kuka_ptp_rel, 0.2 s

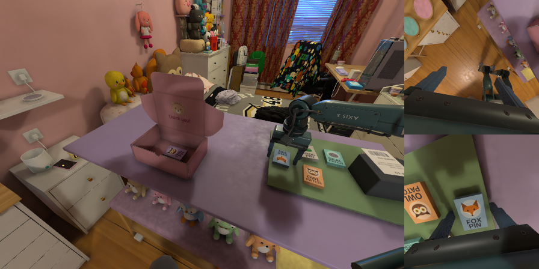R joints 103 65 -115 92 -85 77 -117, 470 -401 26, 1 0 -100, 63 78 0, 80. L joints -13 125 29 91 125 -101 17, 391 408 311, 0 0 -100, 0 -100 0, 110. Torso joints 399. Base. Head -12 36. Camera 115 -18 443, 79 -17 -59, -21 -98 0

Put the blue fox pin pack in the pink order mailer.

R: GRIP(45.5)
